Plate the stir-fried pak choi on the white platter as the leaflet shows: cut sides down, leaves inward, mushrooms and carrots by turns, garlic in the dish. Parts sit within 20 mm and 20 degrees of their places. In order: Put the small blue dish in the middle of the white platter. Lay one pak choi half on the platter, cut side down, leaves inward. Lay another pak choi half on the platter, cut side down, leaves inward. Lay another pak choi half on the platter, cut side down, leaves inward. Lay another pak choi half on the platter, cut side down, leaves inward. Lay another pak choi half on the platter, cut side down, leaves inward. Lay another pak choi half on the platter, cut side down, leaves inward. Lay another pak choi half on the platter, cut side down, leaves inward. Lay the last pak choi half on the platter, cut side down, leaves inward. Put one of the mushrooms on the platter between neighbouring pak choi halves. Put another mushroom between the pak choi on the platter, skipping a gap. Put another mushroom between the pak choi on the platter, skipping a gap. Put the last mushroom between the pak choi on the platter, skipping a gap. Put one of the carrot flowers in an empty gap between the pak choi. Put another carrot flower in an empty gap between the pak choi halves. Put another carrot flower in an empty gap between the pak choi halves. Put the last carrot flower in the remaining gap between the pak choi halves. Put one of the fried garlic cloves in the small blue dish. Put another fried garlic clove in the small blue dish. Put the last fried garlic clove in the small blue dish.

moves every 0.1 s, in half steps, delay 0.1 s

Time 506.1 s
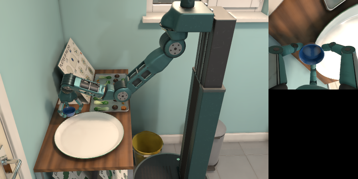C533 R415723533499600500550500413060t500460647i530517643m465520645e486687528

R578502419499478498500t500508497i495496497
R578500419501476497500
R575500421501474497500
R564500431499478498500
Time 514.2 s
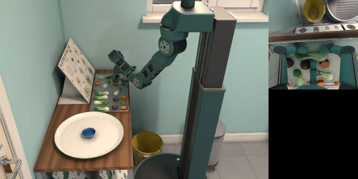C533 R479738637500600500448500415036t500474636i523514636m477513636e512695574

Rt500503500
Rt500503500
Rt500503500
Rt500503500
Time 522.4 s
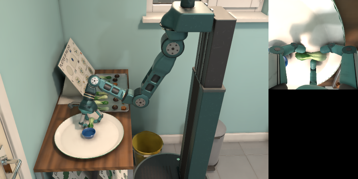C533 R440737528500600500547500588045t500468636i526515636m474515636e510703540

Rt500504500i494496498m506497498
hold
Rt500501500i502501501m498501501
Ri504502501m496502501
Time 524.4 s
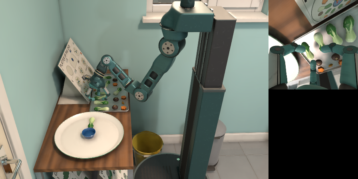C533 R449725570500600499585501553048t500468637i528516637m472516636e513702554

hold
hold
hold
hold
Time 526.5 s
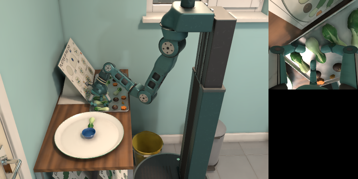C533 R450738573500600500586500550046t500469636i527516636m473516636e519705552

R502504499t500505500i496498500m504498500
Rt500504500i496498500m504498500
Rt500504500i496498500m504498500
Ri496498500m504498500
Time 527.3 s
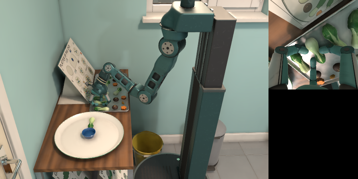C533 R450738573500600500586500550031t500477636i523513636m481511636e519705552

Rt500503500m504498500
Rt500503500m504498500
Rt500503500m504498500
Rt500503500m504498500
Rt500503500m504498500
Rt500503500m504498500
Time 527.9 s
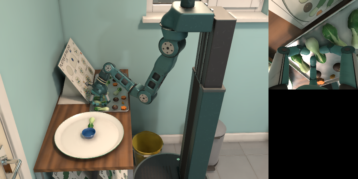C533 R450738573500600500586500550025t500482636i524514636m486508636e519705552

Rt500503500m504498500
Rt500503500i500500501m504498500
Rt500504500m504498500
Rm504498500
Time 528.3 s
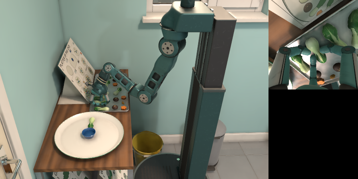C533 R450738573500600500586500550021t500484636i525514636m490506636e519705552

Rt500504500m504497500
Rt500504500i499500500m504497500
Rt500504500
Rt500504500
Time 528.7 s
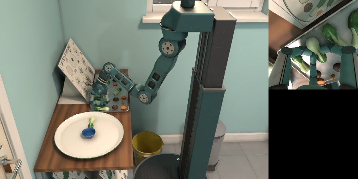C533 R450738573500600500586500550016t500488637i525515637m494504637e519705552

Rt500505500i499500500
hold
Rt500505500
Rt500501498i497498498m503498497
Rt500503497i494496497m506497496
R501504502t500503496m506496495
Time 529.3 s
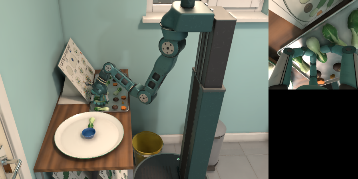C533 R450738573500600500586500550013t500491637i526515637m495503637e519705552

R500496500
R500486500
R500468500
R500450500
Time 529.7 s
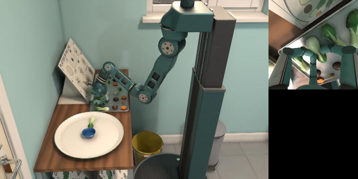C533 R450736573500600500586500550013t500491636i526515637m495503636e519705552

R500436500
R500434500
R500458500
hold
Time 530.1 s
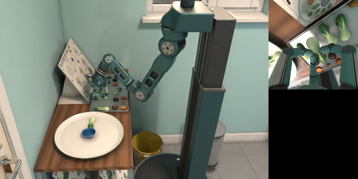C533 R450723573499600500586500550013t500491636i526515637m495503636e514703555

hold
R500500500
R498500497
R489500472500498500500
R477500447500496500500
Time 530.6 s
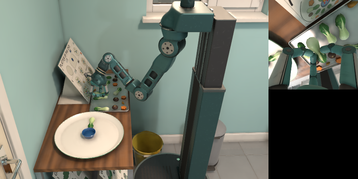C533 R450723572500600500586500550013t500491636i526515637m495503636e513702555

R467500422500496500500
R458500406500496500500
R456500398500494500500
R457500400
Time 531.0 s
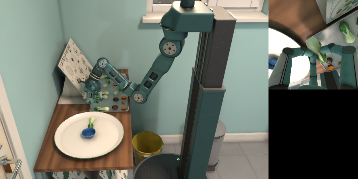C533 R442723554500600500585499553013t500491636i526515637m495503636e510702549

R457500400499496503500
R457500400
R459498399
R459498399
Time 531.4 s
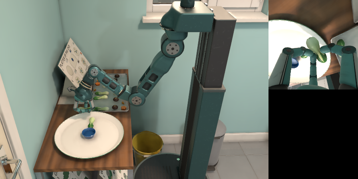C533 R433723533500600500583500555013t500491636i526515637m495503636e505700540

R457500400
R458502402
R459512404500502500500
R461528412498504501500
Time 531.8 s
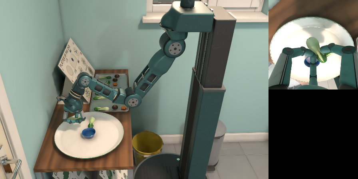C533 R424723511500600500583500555013t500491636i526515637m496503636e498696531

R474546439
R489556472
R498550492
R500534500
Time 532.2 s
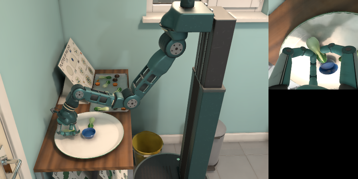C533 R420733500500600500584500554013t500491636i526515637m496503636e495694525

R501520502
R499510503
Rt500498499i495497498m499501499
Rt500487500i498499499m487507500
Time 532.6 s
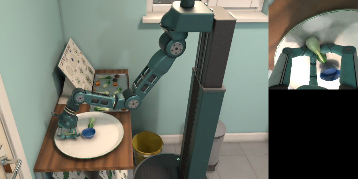C533 R420737500500600500584500554013t500491636i526515637m496503636e497695525

R500500500t500481501i500500499m480512501
Rt500482502i501500500m480512501
Rt500489501
Rt500496500m494503500
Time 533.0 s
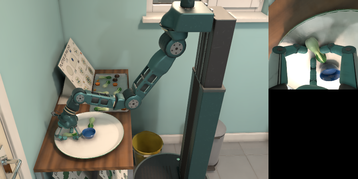C533 R420737500500600500584500554039t500472637i525515636m477513636e497695525

Rm499501500
hold
hold
R500482500
R502462503502502499500
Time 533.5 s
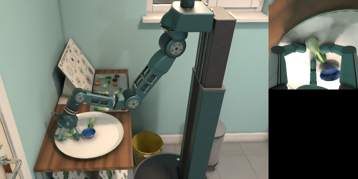C533 R420737500500600500584500554043t500470637i526515636m474515636e497695525

R506442519502504499500
R515434542500508500500t500498500i502501500m498501500
R524450571500512500500
R535476593499516498500i502501500
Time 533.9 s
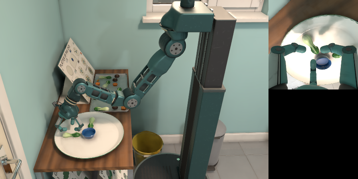C533 R422724506499600500587501550045t500469637i526515636m473515636e496694526

R540492606499520498500
R538498607502522499500
R537500605502522499500
R537502605501524497500
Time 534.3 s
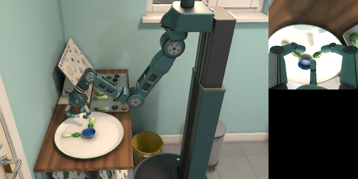C533 R430722528499600500593501537048t500468637i528516637m472516636e502699535

R538502607501526497500
R535500606502526499500
R534500607502526499500
R529500608502526499500
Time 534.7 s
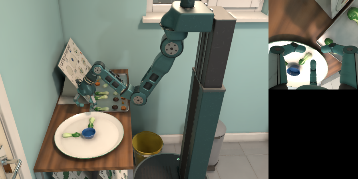C533 R437722552500600500598500518048t500468637i528516637m472516636e508702543

R527500609500526500500
R525500608500526500500
R521500610502526499500
R517500610502526499500
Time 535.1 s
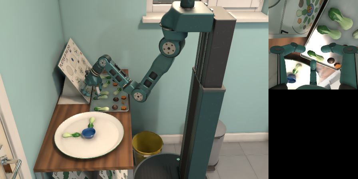C533 R443723575500600499600500499048t500468637i528516637m472516636e511702552

R515500611502524499500
R513500612502522499500
R510500611503522501500
R510500611503522501500
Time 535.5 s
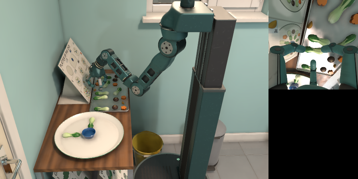C533 R446723600500600499598500481048t500468637i528516637m472516636e509699562

R508500611502520499500
R508500611500518500500
R508500611501516502500
R508502611503516501500
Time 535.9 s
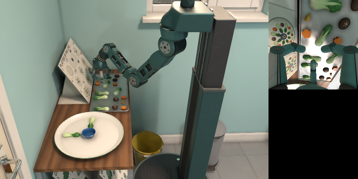C533 R448723624500600499594499466048t500468637i528516637m472516636e507692574

R506504612503514501500
R507506609503514501500
R506506596503512501500
R503506574503508501500
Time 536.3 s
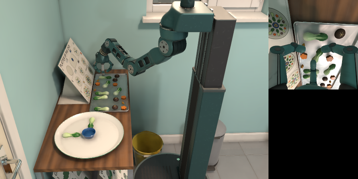C533 R449724648501600499590499456048t500468637i528516637m472516636e505681588

R502504540501504502500
R500500512
hold
hold
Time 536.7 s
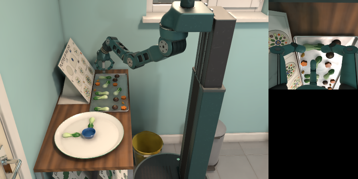C533 R450725655500600499589500454048t500468637i528516637m472516636e504674594

hold
hold
R499532498
R501560497500498500500
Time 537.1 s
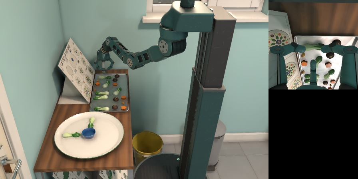C533 R449725655500600500589500454048t500468637i528516637m472516636e504674594

R501564497
R500546500
R500530500
R500516500
